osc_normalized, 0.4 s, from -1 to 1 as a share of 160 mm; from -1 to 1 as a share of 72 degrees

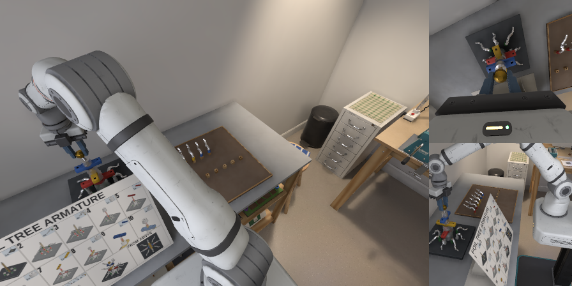R 643 221 242, 0 0 -100, -27 -96 0, 28. Base. Camera -10 105 781, 57 -39 -72, -57 -82 0

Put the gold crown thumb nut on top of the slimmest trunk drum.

[0.005, 0.001, -0.047, 0.000, 0.000, 0.000, 0.98, 0.000, 0.000, 0.000]
